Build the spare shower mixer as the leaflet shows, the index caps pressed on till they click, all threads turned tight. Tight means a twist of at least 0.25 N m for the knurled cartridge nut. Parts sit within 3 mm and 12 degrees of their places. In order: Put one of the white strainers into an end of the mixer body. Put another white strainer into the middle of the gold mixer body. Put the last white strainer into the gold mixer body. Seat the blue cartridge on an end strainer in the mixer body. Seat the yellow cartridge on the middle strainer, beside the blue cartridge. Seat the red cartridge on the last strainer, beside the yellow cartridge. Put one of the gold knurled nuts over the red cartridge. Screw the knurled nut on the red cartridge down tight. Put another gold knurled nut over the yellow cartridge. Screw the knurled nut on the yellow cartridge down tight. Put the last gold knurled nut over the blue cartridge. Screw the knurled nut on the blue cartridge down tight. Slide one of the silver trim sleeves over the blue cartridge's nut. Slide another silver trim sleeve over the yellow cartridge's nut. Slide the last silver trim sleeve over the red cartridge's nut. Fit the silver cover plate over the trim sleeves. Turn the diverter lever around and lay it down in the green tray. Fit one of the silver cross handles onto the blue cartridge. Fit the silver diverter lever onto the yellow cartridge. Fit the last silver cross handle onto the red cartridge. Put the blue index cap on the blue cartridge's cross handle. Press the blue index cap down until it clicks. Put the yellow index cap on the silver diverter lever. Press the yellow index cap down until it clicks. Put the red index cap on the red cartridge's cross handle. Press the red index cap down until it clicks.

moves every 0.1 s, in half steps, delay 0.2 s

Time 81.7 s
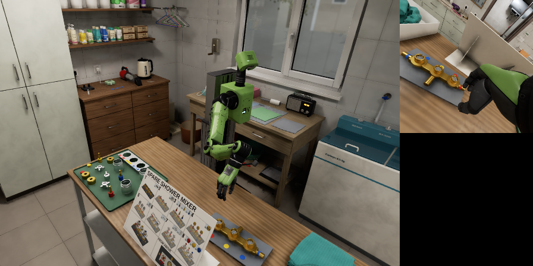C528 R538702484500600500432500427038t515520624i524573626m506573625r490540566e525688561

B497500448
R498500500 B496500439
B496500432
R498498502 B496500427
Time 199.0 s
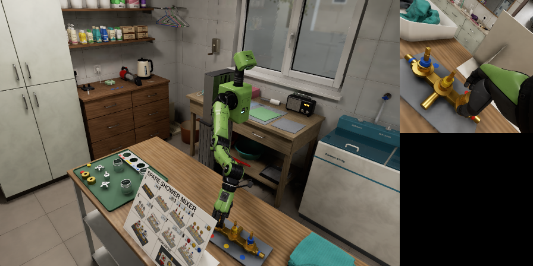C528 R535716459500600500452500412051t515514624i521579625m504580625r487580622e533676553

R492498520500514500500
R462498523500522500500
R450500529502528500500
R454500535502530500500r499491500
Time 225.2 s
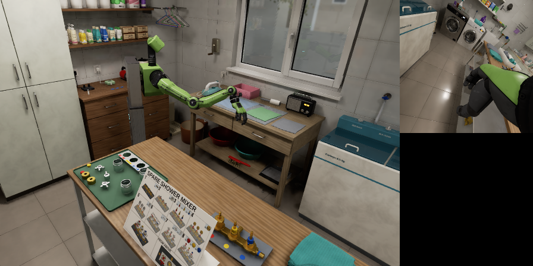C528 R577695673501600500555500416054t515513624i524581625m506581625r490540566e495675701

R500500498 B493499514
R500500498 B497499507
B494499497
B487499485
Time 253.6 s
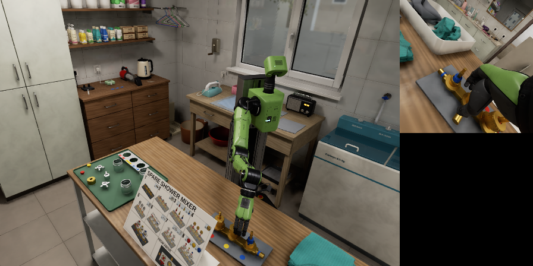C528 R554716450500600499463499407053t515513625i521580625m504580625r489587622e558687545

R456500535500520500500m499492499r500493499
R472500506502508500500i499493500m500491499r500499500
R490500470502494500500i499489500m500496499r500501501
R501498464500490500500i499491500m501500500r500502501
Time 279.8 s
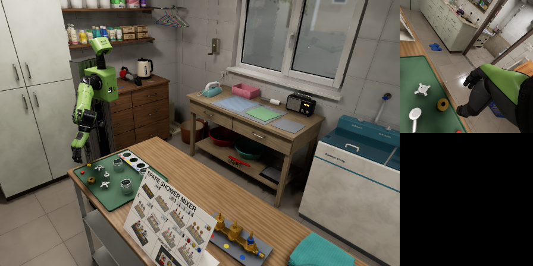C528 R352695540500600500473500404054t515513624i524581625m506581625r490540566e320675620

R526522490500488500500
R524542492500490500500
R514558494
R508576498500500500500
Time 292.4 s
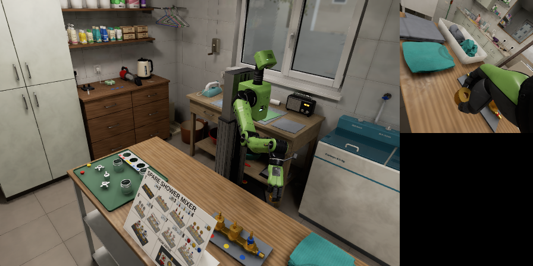C528 R590695476500600500478500403035t515521625i524571625m507571625r490543555e575674568

B543499476
R500498502 B540499477
B537499479
B534499481
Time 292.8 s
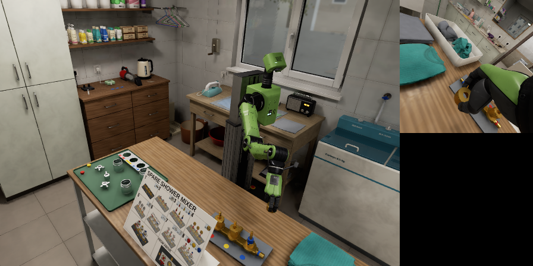C528 R584695461500600500469500405035t515521624i524571626m507571625r490543555e577674553

R502498502 B530499484
B527500486
B524500488
B521500488
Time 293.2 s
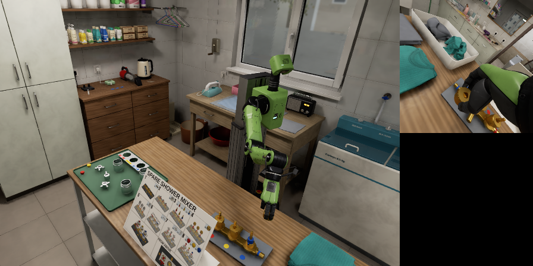C528 R579695450500600500464500407035t515521624i524571626m507571625r490543555e577674543

B517500490
B514500492
B510500493
B507500494
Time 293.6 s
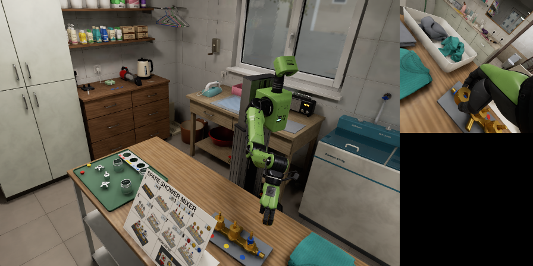C528 R577695444500600500461500408035t515521624i524571626m507571625r490543555e578674536

hold
hold
Rt503517496
hold
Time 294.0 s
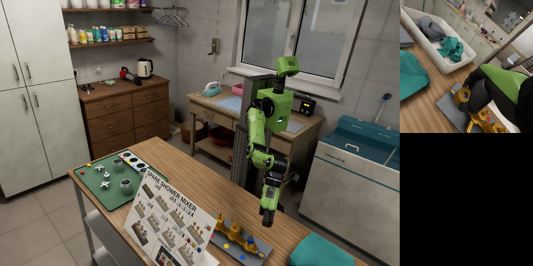C528 R576695442500600500460500408035t515521624i524571626m507571625r490543555e578674533

hold
hold
hold
hold
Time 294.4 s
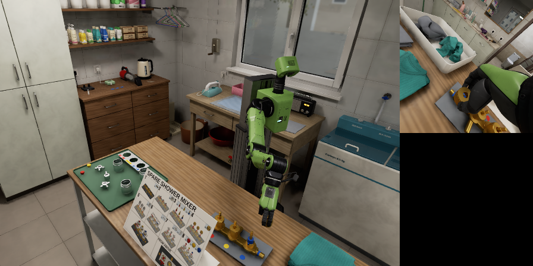C528 R575695443500600500460500409035t517521625i524571626m507571625r490543555e578674534

hold
R490498504500504500500t500517496m499492497
R476498508500510500500
R462500515500514500500
R454500519500518500500
R456498517500518500500
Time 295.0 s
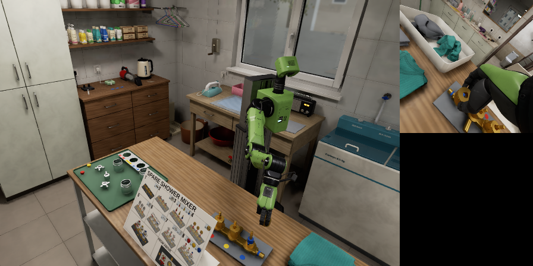C528 R573695444500600500456500410035t516521624i524571626m506571625r490543555e576675534

R464500515500514500500
R478498508500508500500
hold
R500500502
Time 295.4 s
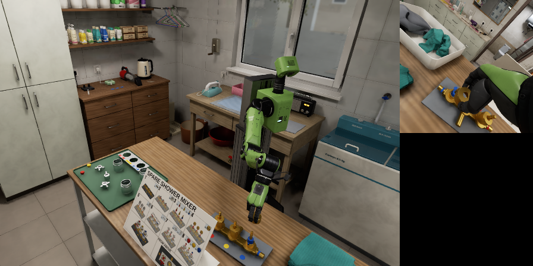C528 R564695447500600500446500416035t516521624i524571626m506571625r490543555e571676536

hold
hold
hold
B504500498
B516500493
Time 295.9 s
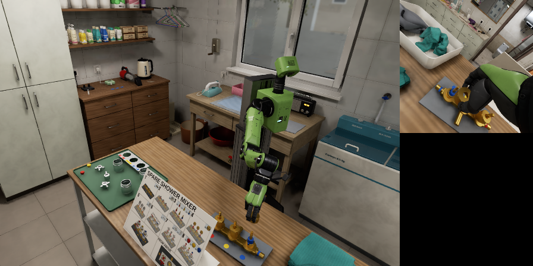C528 R563695447500600500445500417035t516521624i524571626m506571625r490543555e570676536

Rt499517496 B530500488
B537500487
B532500489
B517500493
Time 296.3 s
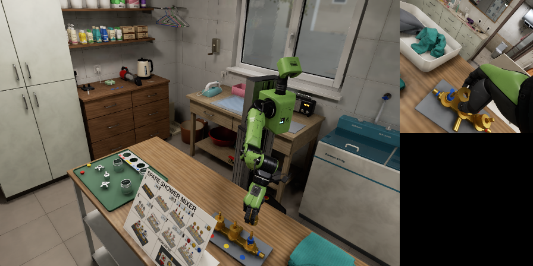C528 R561695441500600500443500418035t515521624i524571626m506571625r490543555e571676531

hold
hold
hold
hold
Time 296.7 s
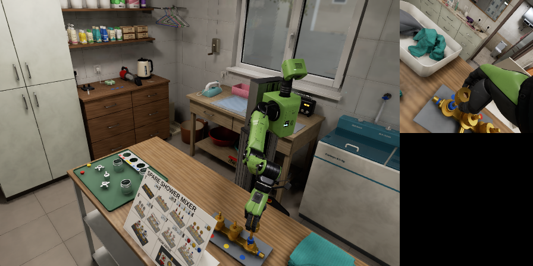C528 R561695436500600500441500419035t514522624i524571626m506572625r490543555e572676524

Rt502517496i499491498
hold
hold
hold
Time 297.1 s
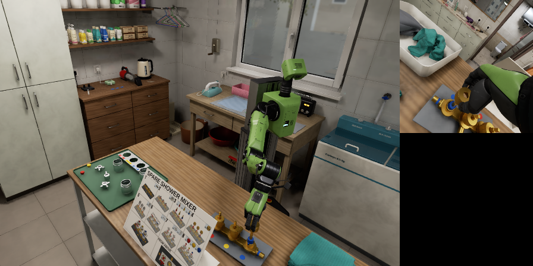C528 R561695436500600500441500419035t514521624i524571626m506572625r490543555e572676524

hold
R500516498
R500530500500502500500
R502538500
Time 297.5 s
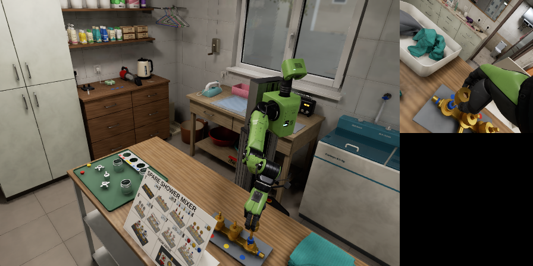C528 R561695436500600500441500419035t515521624i524571626m506572625r490543555e572676524

R502536500500502500500
R500528500500502500500
R500516500
R500508502
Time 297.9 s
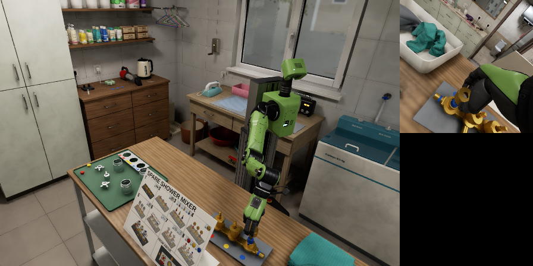C528 R561704436500600500440500420035t515521624i524571626m506572625r490543555e572679526

hold
hold
hold
R500500500t503517496i498491498
R500502500
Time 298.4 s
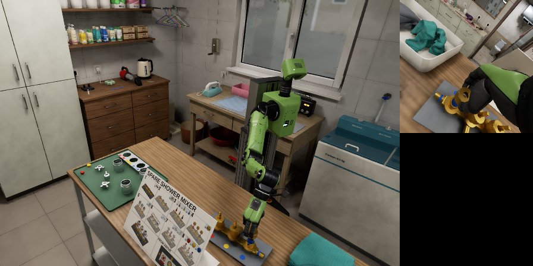C528 R561705436500600500440500420035t515521624i524571626m506572625r490543555e572680526

R500504502500502500500
R500508502
R500508502
R502510500
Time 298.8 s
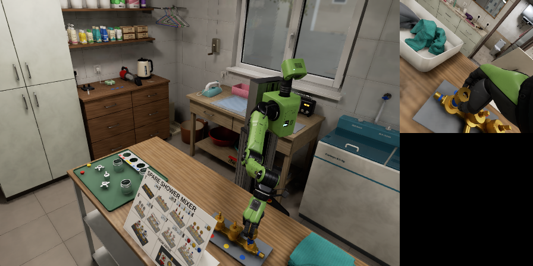C528 R561706436500600500439500421035t516521624i523571626m506571625r490543555e572681526

R502510500
R500510500
R500508500
R500510500t500517496m501493498
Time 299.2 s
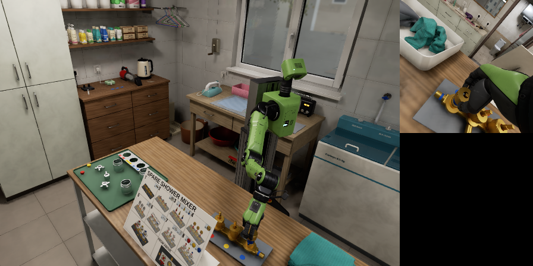C528 R561708436500600500439500421035t516521624i523571626m506571625r490543555e572682527

R500510500
R502510500
R502508502
R500508502
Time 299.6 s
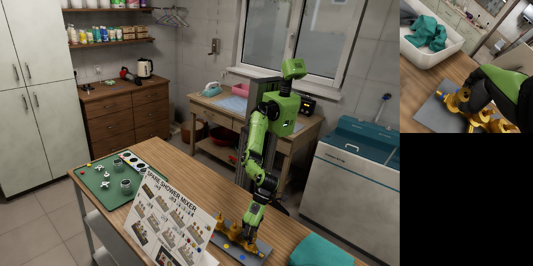C528 R561711436500600500439500421035t515521624i523571626m507572625r490543555e572682527

R500508500
R500510500
R500510500
R500510500500502500500
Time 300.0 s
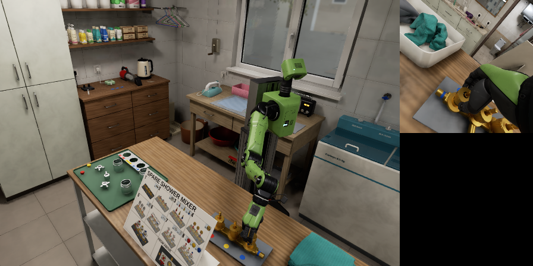C528 R561713436500600500439500421035t515521624i523571626m507572625r490543555e572683528

R500510500
R500510500
R500508500500500500500
R502504500
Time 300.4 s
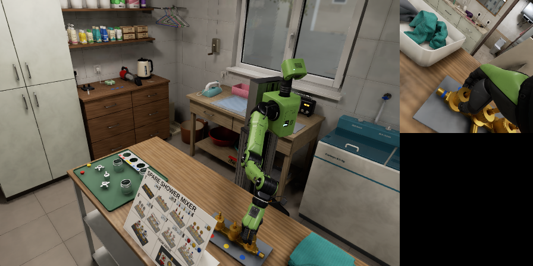C528 R561715436500600500438500421035t515521624i523571626m507572625r490543555e572684528

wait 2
Rt502516497i499493499
Rt501506500i499503501m500499500r500498504
Rt500489502i500517502m499512502r500494527
Rt500475501i499530500m499519502r498518559
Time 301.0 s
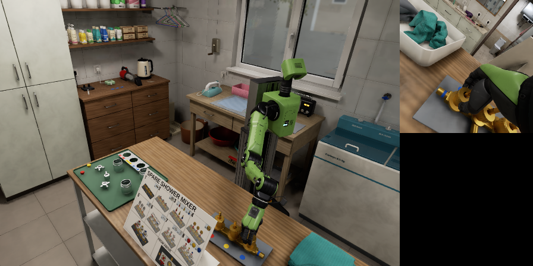C528 R561715436500600500438500421036t515521624i523571626m507572625r490543555e572684528

Rt500472499i498526498m499524501r496554562
Rt501479497m498518500r497570538
Rt500487497i499508498m498516499r498555511
Rt500493498m499510498r501523498
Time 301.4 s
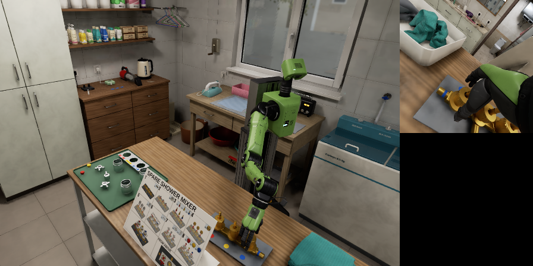C528 R561716436500600500438500421085t515497625i522600626m506593627r488569620e572684528

R500500500
hold
Rm500501500
hold
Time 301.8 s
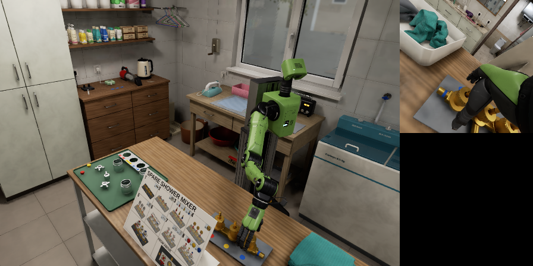C528 R561716436500600500438500421096t515488623i521606624m504606625r488607622e572685528

hold
R506500500500498500500t500503501i500497501m500497500r500498500
R534502500500492500500t500502501i500498501
R562504501500484500500t500504501i500496501m500496500r500497500
R568502507500484500500r500497500
R554500513500488500500t500503501i500497500m500496500r500497500
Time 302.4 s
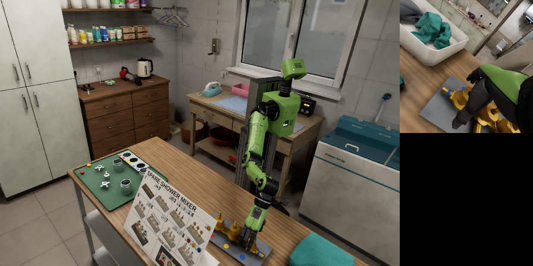C528 R565716436500600500442500419096t515490624i521604625m504604625r488605622e573685528

R514500518500500500500t500504501i500503499m500499500r500497500
R476500516500514500500t500508502i500502499m500498500r500499500
R456500521500520500500t500513502i500499500m500497500
R454498527500522500500t500511502
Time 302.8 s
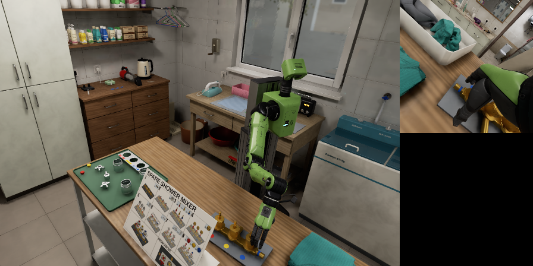C528 R573717439500600500446499416090t515494625i521597627m504601625r490605621e576690530

R458498535502524500500t500511501i500498500m499494501
R462500535502524500500t500504500i498500500m498493501r499498501
R468502508502510500500t500505500i495494501m499493501r500498500
R482502472502490500500t500499500i495492502m500498500r500499500
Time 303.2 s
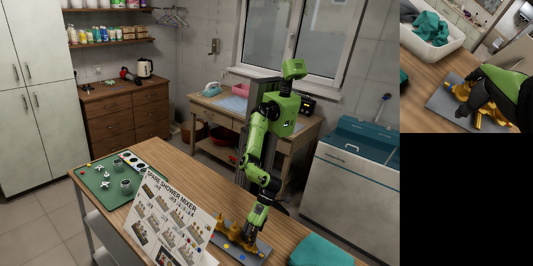C528 R565716442500600499434499425079t515508627i526602625m505601625r488602622e571691532

R515502450502476500500t500502500i498494501m500499500r500499500
R545504449502470500500t500500499m500499500r500499500
R558500475500476500500t500504500i500500499m500498500
R550496503498488500500t500488498i501511497m500497500r500498500
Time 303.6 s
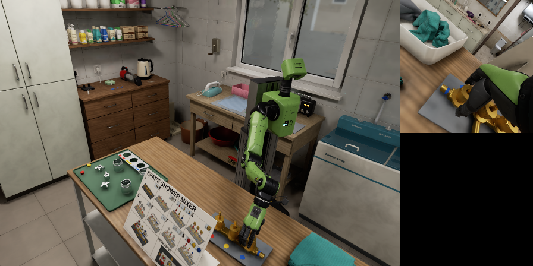C528 R564717436500600501442501419069t515509627i520591628m504597626r488600622e573686529

R512498516498502500500t500496498i501504497m500490500r500490500
R472500518500514500500t500499498i501503497m500488500r500489500
R454500519500520500500t500506499m500490500r500489500
R456502525500522500500t500508500i500493499m500499500r499502500
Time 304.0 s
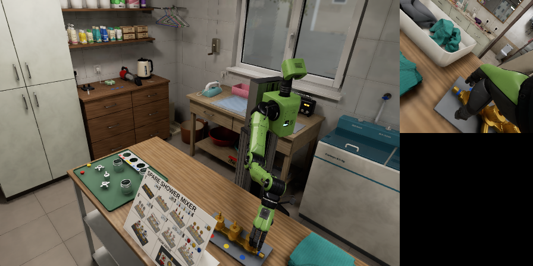C528 R571716436500600500446500416072t515505625i521593627m504590626r488595622e577687528

R458500535502524500500t500503500i500489500m499500500
R466500532502522500500t500503500i500489500m499500500
R476500498502506500500t500499500i499498500m499500499r500501500
R491500462500486500500t500505499i499496500m500499499
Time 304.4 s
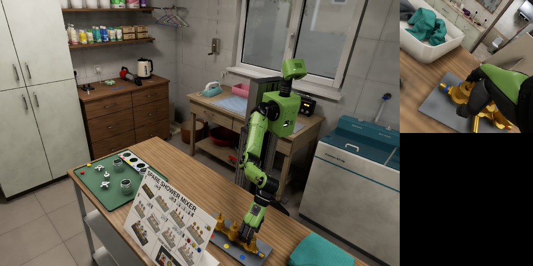C528 R562716441500600500434500425063t515512625i522590625m505589626r487595622e571689531

R523500448500472500500t501513498i499495500m500495499
R551500455500470500500t501517498i499491500m500494500r500498500
R562498481500478500500t500497501i500498500m500497501r500498500
R554498507498488500500t499491501i500499500m500495500r500490500
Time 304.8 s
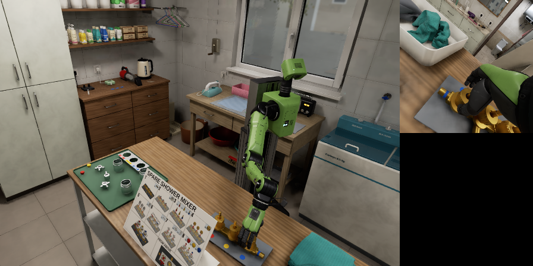C528 R563717434500600501443501418050t516519624i521583626m504586625r487595622e573684527

R516500520498502500500r500487500
R476500522500514500500
R458500525500520500500
R456500531500524500500r499492499
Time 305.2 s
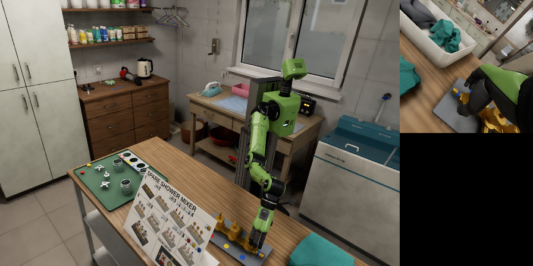C528 R570716435500600500447499415052t515514624i521580626m504581625r488587622e577686528

R461500541502526500500m499496500r499492499
R469500538502522500500m499492500
R478500502502506500500i499493500m499493500r500501500
R493500464502486500500i499490500m500498500
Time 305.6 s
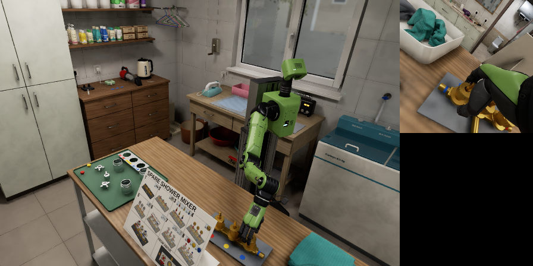C528 R561716441500600499434500425057t515514624i522588626m504583625r487579621e571688531

R523500448500474500500m500501500
R551502455500470500500i500499500
R562500481500478500500i500501500
R556498507498488500500i500502500
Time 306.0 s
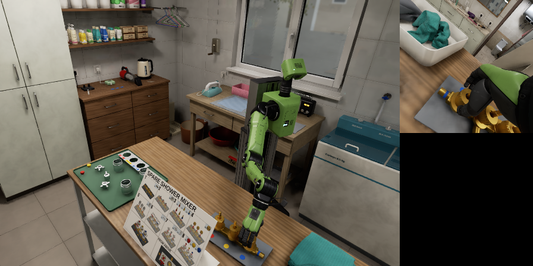C528 R563717434500600500443500418051t515514624i521578626m504579625r487581621e573684528

R516498520498502500500
R476500522500514500500
R454500527502522500500
R454500533502524500500r499493500
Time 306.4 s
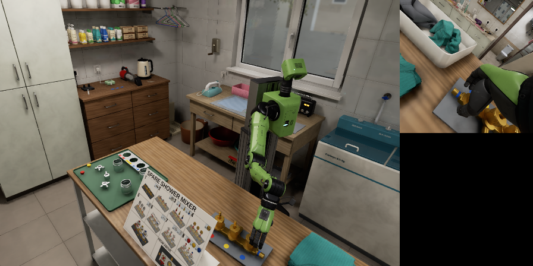C528 R571716435500600499447499415052t515514624i521580626m504580625r488585622e577686528

R461500541500526500500r499492500
R469500538500522500500m499492499r500496500
R476500504502506500500i499493500m499492499r501500500
R486500468502490500500i499490499m500497499r500501500
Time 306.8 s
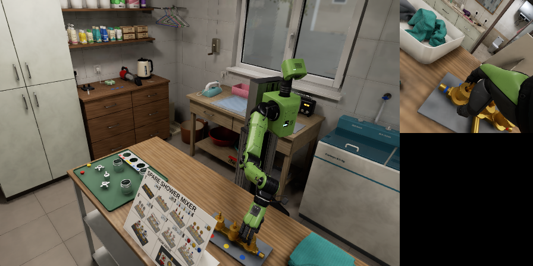C528 R562716440500600499434499425058t515513624i522588626m504583626r487580621e571688531

R496500468502488500500i499493499m500501500r500502500
R500500486i500499500
hold
Ri500502500
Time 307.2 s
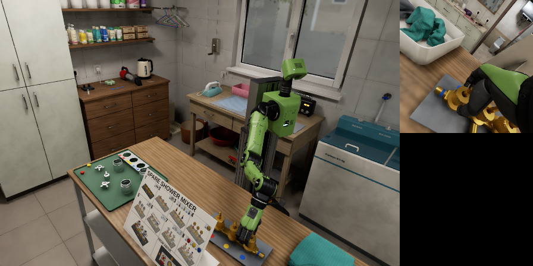C528 R559717437500600501437501422050t515513624i521578625m504579625r487580621e571685528

R504500498498498500500i500501500
R526500482500486500500
R552500467500476500500
R564500481500478500500
